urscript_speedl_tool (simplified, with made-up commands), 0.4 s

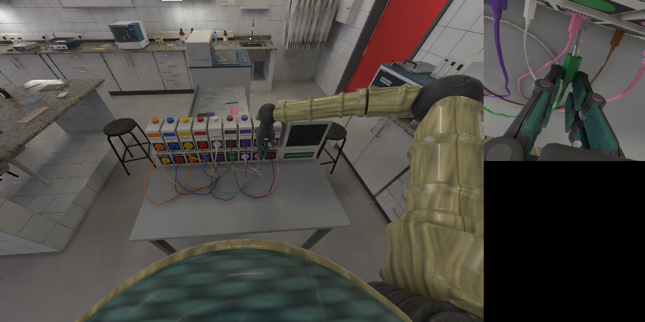R 108 598 609, -1 100 4, 100 1 6, 16. Camera 777, 0 74 67, 100 0 0

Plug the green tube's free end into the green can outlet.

speedl(in_tool([0.014, 0.002, 0.011, 0.00, 0.00, 0.00]), a=5)
rq_move(254)
